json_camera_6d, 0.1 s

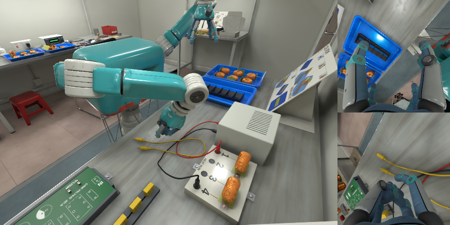R -27 76 585, -46 66 58, 70 68 -22, 0, tips 0 16 97, 12 0 123, 0 -16 74, -12 0 123. L 149 -333 733, 2 82 58, -69 43 -58, 126, tips 0 73 123, 73 0 123, 0 -73 123, -73 0 123. Base. Camera 469, -2 -82 -58
{"right": {"position": [-0.027, 0.076, 0.585], "rotation": [0.548, -0.303, 0.780, 0.696, 0.683, -0.223], "gripper": 0.000, "thumb": [0.000, 0.016, 0.097], "index": [0.012, 0.000, 0.123], "middle": [0.000, -0.016, 0.074], "ring": [-0.012, 0.000, 0.123]}, "left": {"position": [0.149, -0.333, 0.733], "rotation": [0.720, 0.391, -0.574, -0.694, 0.427, -0.579], "gripper": 0.126, "thumb": [0.000, 0.073, 0.123], "index": [0.073, 0.000, 0.123], "middle": [0.000, -0.073, 0.123], "ring": [-0.073, 0.000, 0.123]}, "base": [0.000, 0.000, 0.000]}

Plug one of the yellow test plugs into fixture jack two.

{"right": {"position": [-0.044, 0.102, 0.588], "rotation": [0.267, -0.492, 0.828, 0.785, 0.609, 0.109], "gripper": 0.000, "thumb": [0.000, 0.023, 0.085], "index": [0.012, 0.000, 0.123], "middle": [0.000, -0.017, 0.079], "ring": [-0.012, 0.000, 0.122]}, "left": {"position": [0.148, -0.333, 0.733], "rotation": [0.719, 0.390, -0.575, -0.694, 0.427, -0.579], "gripper": 0.126, "thumb": [0.000, 0.073, 0.123], "index": [0.073, 0.000, 0.123], "middle": [0.000, -0.073, 0.123], "ring": [-0.073, 0.000, 0.123]}, "base": [0.000, 0.000, 0.000]}
